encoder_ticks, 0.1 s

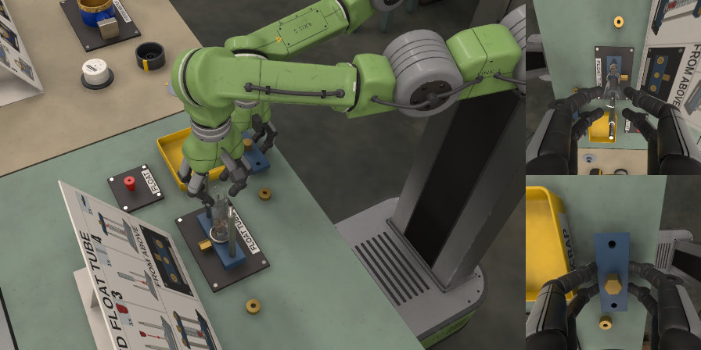R joints -4 -26 68 43 148 103 -28, 445 -174 25, -1 1 -100, -100 1 1, 38, tips 18 -27 146, 18 27 146, -18 27 147, -18 -27 146. L joints -21 27 41 34 135 128 -24, 597 1 186, -1 0 -100, 100 1 -1, 27, tips 19 22 146, 18 -21 146, -18 -22 147, -18 22 147. Torso joints 847. Base. Camera 819 531 962, -31 -53 -79, -88 48 2
2008,1748,2822,2538,3736,3217,1728,38,18,-27,146,18,27,146,-18,27,147,-18,-27,146,1811,2358,2509,2431,3579,3499,1774,27,19,22,146,18,-21,146,-18,-22,147,-18,22,147,847,0,0,2048

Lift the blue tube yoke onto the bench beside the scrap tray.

2007,1751,2814,2539,3740,3207,1733,24,18,-11,142,18,4,139,-18,3,139,-18,-4,139,1811,2359,2452,2447,3621,3430,1815,27,19,22,146,18,-22,146,-18,-22,147,-18,22,147,847,0,0,2048
